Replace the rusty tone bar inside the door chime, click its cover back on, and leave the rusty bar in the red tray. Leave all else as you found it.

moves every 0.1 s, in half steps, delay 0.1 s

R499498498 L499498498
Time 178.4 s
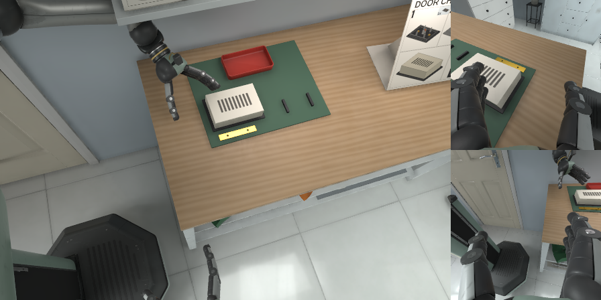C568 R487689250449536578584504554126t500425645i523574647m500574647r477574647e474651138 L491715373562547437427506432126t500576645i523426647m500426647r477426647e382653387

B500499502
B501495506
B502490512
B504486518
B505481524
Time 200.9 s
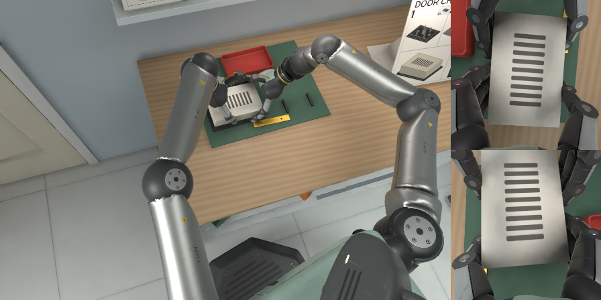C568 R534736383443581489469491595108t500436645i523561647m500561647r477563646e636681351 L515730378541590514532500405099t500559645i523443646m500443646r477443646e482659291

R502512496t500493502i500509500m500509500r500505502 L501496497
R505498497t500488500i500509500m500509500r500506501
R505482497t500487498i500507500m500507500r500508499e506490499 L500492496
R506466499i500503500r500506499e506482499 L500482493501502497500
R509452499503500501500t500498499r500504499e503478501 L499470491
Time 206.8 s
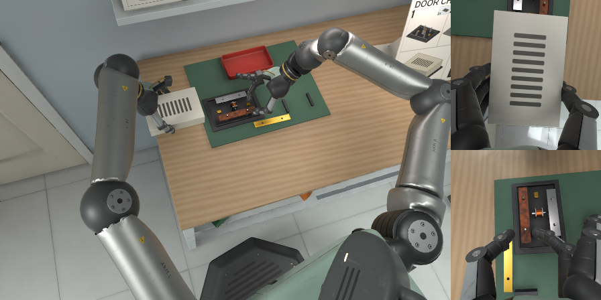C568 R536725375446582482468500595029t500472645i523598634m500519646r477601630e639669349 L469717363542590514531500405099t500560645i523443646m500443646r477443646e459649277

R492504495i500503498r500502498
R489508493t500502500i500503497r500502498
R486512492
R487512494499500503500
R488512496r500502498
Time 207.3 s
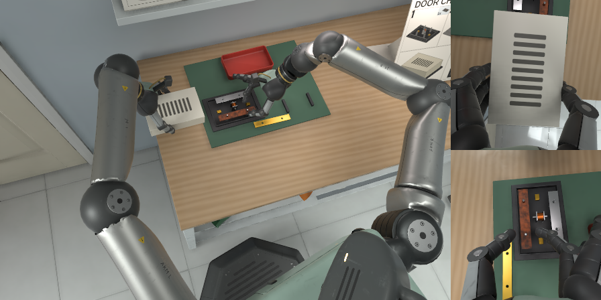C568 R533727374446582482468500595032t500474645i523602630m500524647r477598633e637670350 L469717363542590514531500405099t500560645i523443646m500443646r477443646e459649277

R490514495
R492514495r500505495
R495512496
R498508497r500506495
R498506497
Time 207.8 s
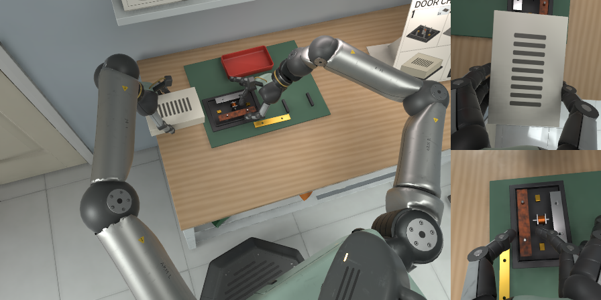C568 R531731374445582482468500595031t500474645i523603629m500524647r477598633e637673351 L469717363542590514531500405099t500560645i523443646m500443646r477443646e459649277

Rr500503497
Rr500502498
R501498497
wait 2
Rt500503500m500496500
Rt500507500m500492500
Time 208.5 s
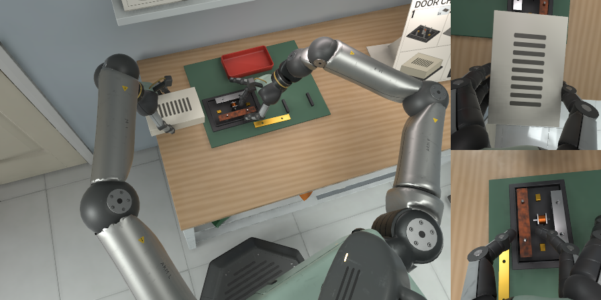C568 R531732374445581482468500595031t500474645i523603629m500524647r477602630e637673351 L469717363542590514531500405099t500560645i523443646m500443646r477443646e459649277

Rt500510500m500489500
Rt500511500m500494500
Rt500505500m500494500
Rt500505498i500499501m500490496r500499500
Rt500516492i500495504m500472485r500495504
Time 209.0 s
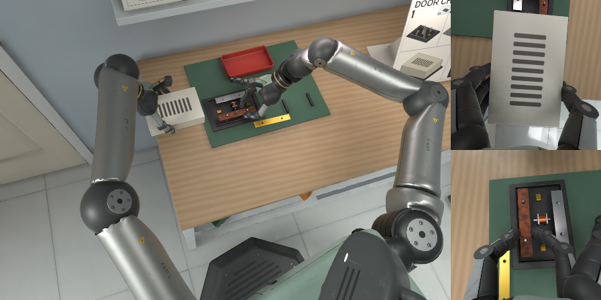C568 R531732373445581482468500595015t500482646i523603629m500515648r477602630e637673351 L469717363542590514531500405099t500560645i523443646m500443646r477443646e459649277

Rt500527485i500494505m500460473r500494505
Rt500525486i500494505m500466478r500494505
Rt500520489i500494505r500494505
Rt500521488i500494505m500469479r500493505
Ri500493505r500493504
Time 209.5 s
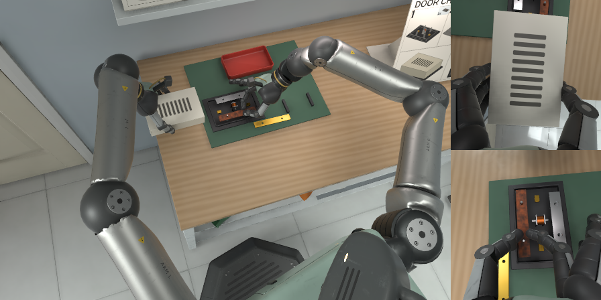C568 R531731374445581482468500595002t500487643i523595635m500507644r477594636e637673351 L469717363542590514531500405099t500560645i523443646m500443646r477443646e459649277

Rt500522488i500493504m500468478r500493504
Ri500494504r500493504
Ri500493504r500493504
Ri500493504r500493504
R501500495i500496502r500493503
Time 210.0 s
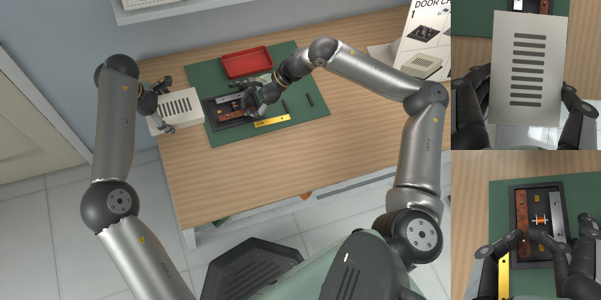C568 R531731374445581482468500595003t500487643i523585642m500507644r477583642e637673351 L469717363542590514531500405099t500560645i523443646m500443646r477443646e459649277

R501496495t500521488i500497502
R500492496
R500488496
R500484496i500500499m500469479
R500484496
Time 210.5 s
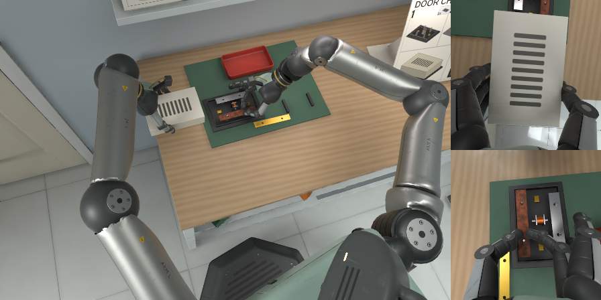C568 R531730374445582482468500595003t500487643i523581644m500508644r477577645e636672351 L469717363542590514531500405099t500560645i523443646m500443646r477443646e459649277

R500484496
R501482497t500519490i500496501m500472482r500500501 Lt500462498i500523500m500524500
R501480497t500518491i500496502m500473483r500499501
R499484498t500512494i500495503m500481489r500497501
Rt500508496m500486493r500497501
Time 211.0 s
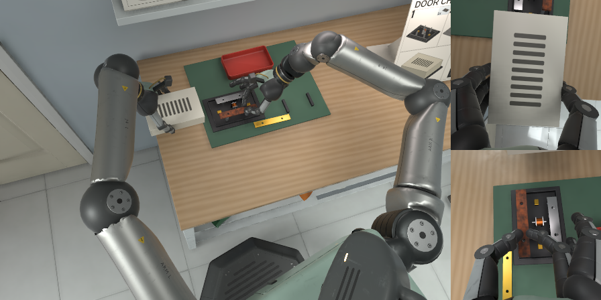C568 R531726374445582482468500595003t500487643i523578645m500507644r477577645e636671350 L469717363542590514531500405099t500559645i523443646m500443646r477443646e459649277

Rt500511495i500498501m500482491r500499500
R501498497t500514493i500500499m500479488r500502500
Rt500517492i500501499m500475485
R502496499t500520489m500471480r500501499
R500494504t500521488m500470479
R502490515502502499500i500501500
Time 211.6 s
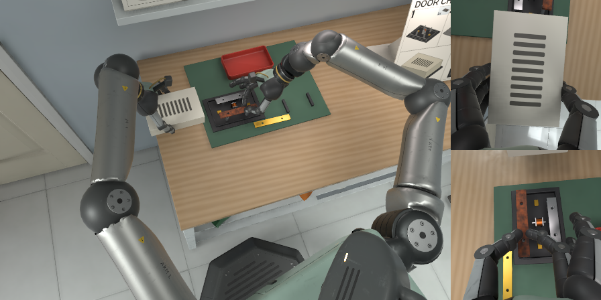C568 R531726374445582482468500595003t500486643i523576645m500507644r477577646e636670351 L469717363542590514531500405099t500559645i523443646m500443646r477443646e459649277

R505488527503504498500m500470480r500501500e488486503
R508488544504506500500e488486503
R512488561505508501500e483488503
R515492575507512500500
R516494587509512499500
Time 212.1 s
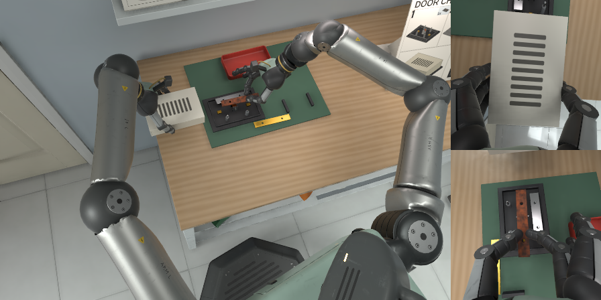C568 R533723384445582486472498596003t500486643i523578645m500507644r477578645e634668351 L469717363542590514531500405099t500559645i523443646m500443646r477443646e459649277

R516498591509512499500
R516498591509514499500
R516502584509514499500
R516504579509512499500
R511508568507510500500
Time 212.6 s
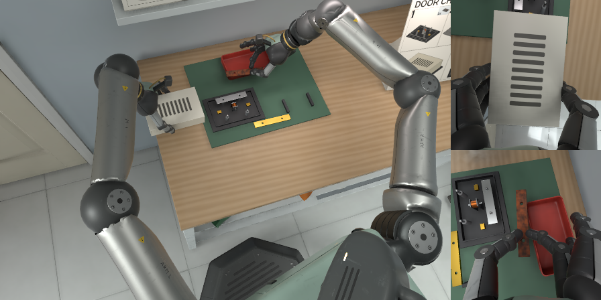C568 R538724410444583499484491598003t500486643i523578645m500507644r477577645e626666353 L469717363542590514531500405099t500559645i523443646m500443646r477443646e459649277

R510510555507508500500
R508508540504506500500
R505502527503506501500
R501500513
R501498502
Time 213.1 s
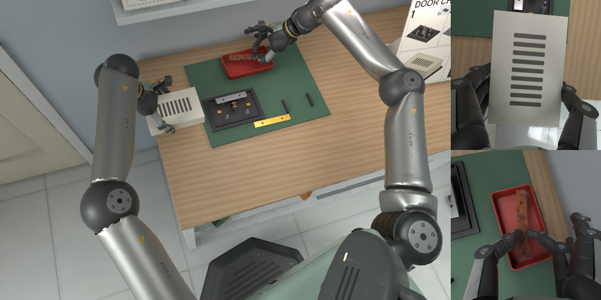C568 R540726425444583506491487599003t500486643i523578645m500507644r477577645e618666354 L469717363542590514531500405099t500559645i523443646m500443646r477443646e459649277

R501498497502500499500
hold
hold
R500506496
R501516495
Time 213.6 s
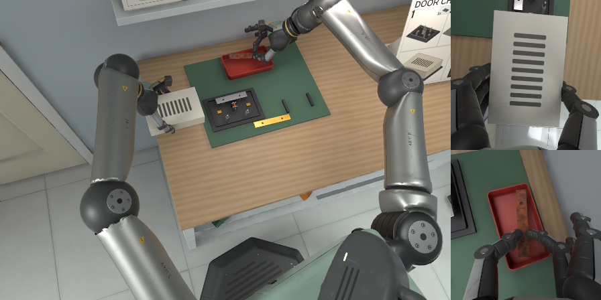C568 R540727425444583507491486599003t500486643i523578645m500507644r477577645e617666354 L469717363542590514531500405099t500559645i523443646m500443646r477443646e459649277

R502526496
R502532496
R500528496
R500520496e493504500
R500512496
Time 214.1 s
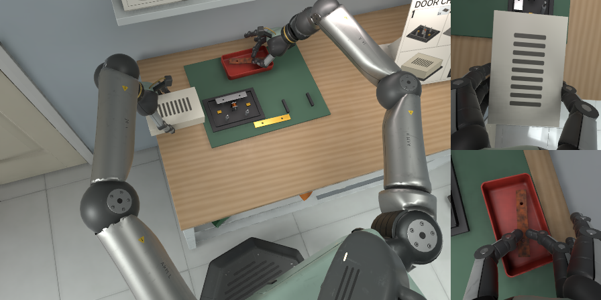C568 R541734425444583507491486599003t500486643i523578645m500507644r477577645e618670355 L469717363542590514531500405099t500559645i523443646m500443646r477443646e459649277

R500504496
hold
R501500497
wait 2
Rt500518491i500503499m500474483r500503499
Rt500508496i500512494m500488493r500512494
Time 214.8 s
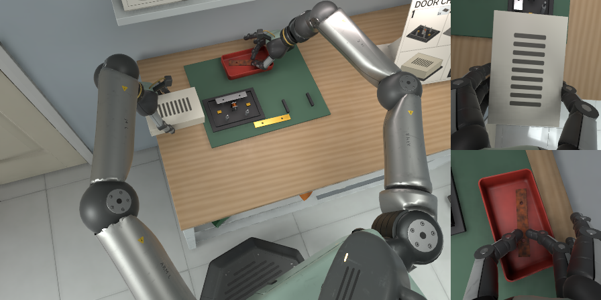C568 R541736425444583507491486599003t500486643i523578645m500507644r477578645e619670354 L469717363542590514531500405099t500559645i523443646m500443646r477443646e459649277

Rt500496501i500518489m500506501r500514492
Rt500491502i500516490m500513503r500521486
Rt500490502i500513491m500515503
Rt500489502i500509492m500511502r500510492
Rt500490502m500504500
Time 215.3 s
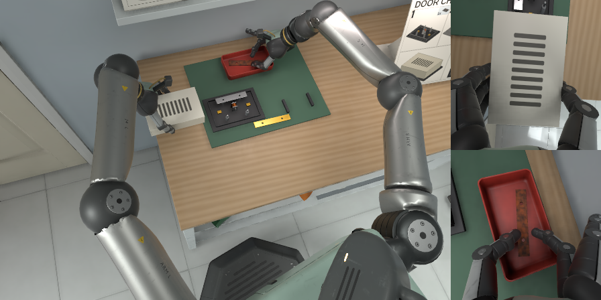C568 R541736425444583507491486599019t500482644i523599633m500519646r477600631e619670354 L469717363542590514531500405099t500559645i523443646m500443646r477443646e459649277

Rt500491502i500504496r500502498
Rt500491502i500504496r500503497
R499500494i500504496
R499498494
R499496494t500493502
R501492495t500501500i500504497m500496499r500502498
